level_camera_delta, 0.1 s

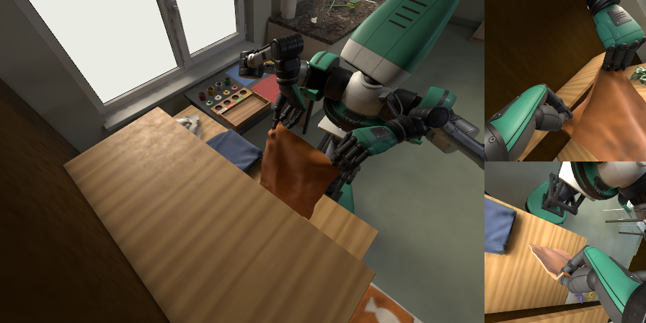R 80 495 487, -45 75 -48, 77 60 21, 0, tips 15 41 125, 21 48 125, 5 50 125, -12 47 122, -28 49 110. L 224 487 346, -53 83 -15, 80 55 23, 0, tips 12 -48 122, 21 -45 124, 5 -53 127, -12 -47 122, -28 -49 109. Base. Camera 949, -5 81 58, 100 6 0

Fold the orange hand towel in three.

R500500500500500500500t507545471i497474486m500488493r500500500l500500500 L500500500t509463476i497521488m500517491r500500500l500500500
